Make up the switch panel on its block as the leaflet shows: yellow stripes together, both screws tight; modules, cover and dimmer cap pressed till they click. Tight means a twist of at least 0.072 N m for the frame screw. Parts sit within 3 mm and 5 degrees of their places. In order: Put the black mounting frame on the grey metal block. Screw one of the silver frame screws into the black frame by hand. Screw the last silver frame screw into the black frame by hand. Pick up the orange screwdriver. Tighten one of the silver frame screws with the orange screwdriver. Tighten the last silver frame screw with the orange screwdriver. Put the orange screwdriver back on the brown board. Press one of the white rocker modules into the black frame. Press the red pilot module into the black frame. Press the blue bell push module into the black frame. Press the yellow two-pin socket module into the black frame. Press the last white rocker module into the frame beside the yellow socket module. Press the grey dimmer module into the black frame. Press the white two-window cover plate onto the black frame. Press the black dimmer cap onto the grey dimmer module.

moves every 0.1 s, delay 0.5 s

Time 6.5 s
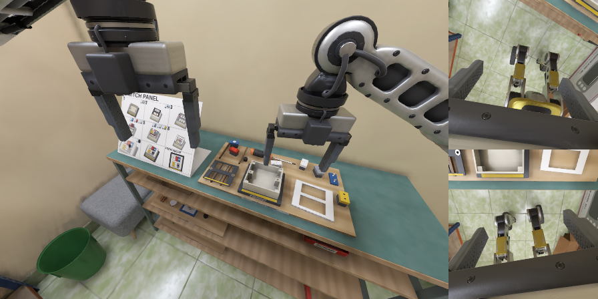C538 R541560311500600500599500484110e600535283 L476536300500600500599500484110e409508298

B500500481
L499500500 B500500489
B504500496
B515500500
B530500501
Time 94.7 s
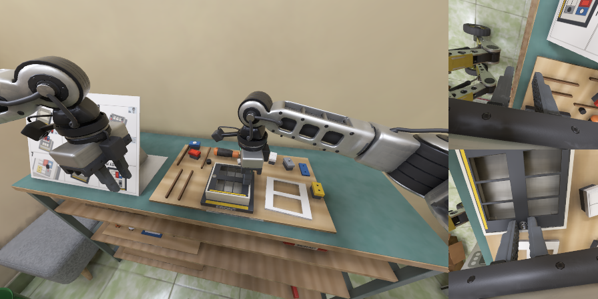C538 R519587324501600500492500600015e582541292 L442570307499600500518500598028e381527272

R500500501500440500500
R500501500500441500500
R500501500500441500500
R500500500501440500500
R500500500500440500500
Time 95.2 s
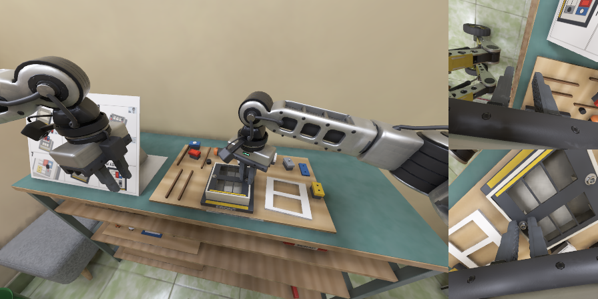C538 R519587324500600500407500537015e583539292 L442570307499600500518500598028e381527272

R500500500500440500500
R500500500500440500500
R500500500500440500500
R500500500500440500500
R500500500500440500500
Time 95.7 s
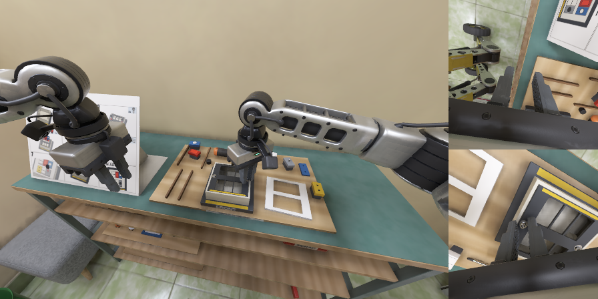C538 R519587324500600500426500433015e583538292 L442570307499600500518500598028e381527272

R500500500500440500500
R500500500500441500500
R500500500500441500500
R500500500500440500500
R500500500500440500500
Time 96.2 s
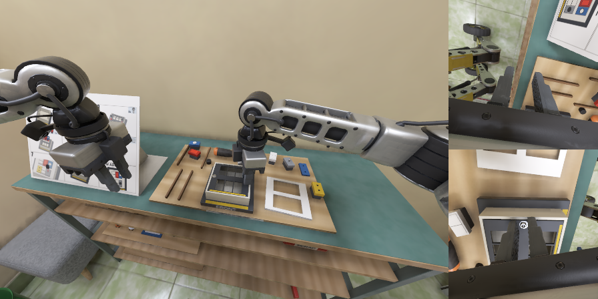C538 R519587324500600500529500404015e583537292 L442570307499600500518500598028e381527272

R500500500500444500485
R500500500500465500500
hold
R500501500500498500500
R500501500500504500500
